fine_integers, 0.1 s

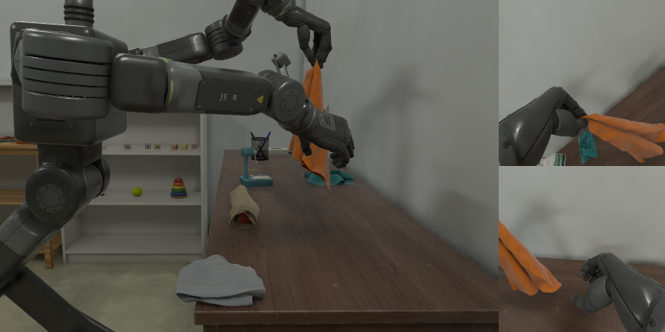R 549 -193 991, 3 76 -65, 100 0 5, 35, tips 15 22 124, 21 72 125, 4 72 125, -13 72 122, -28 74 109. L 569 -12 1175, 20 26 -94, -98 0 -21, 0, tips 13 -42 124, 18 -52 126, 3 -48 125, -13 -47 122, -27 -49 110. Base. Camera 374 -993 1108, 4 98 -18, 100 -3 1
54891,-19254,99123,-16981,-17446,-8406,3478,1527,2179,12418,2123,7157,12519,396,7158,12524,-1277,7194,12183,-2764,7380,10930,56932,-1185,117458,-20089,19578,513,0,1291,-4182,12402,1762,-5215,12593,326,-4807,12453,-1255,-4663,12181,-2714,-4918,10956,0,0,0

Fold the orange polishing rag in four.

54892,-19253,99121,-16980,-17447,-8407,3462,1522,2192,12418,2118,7137,12515,399,7214,12532,-1275,7214,12187,-2751,7404,10887,56927,-1181,117466,-20090,19577,516,0,1754,-6200,11533,1926,-3674,12000,433,-4432,12262,-1255,-4657,12181,-2750,-4962,10954,1,3,0
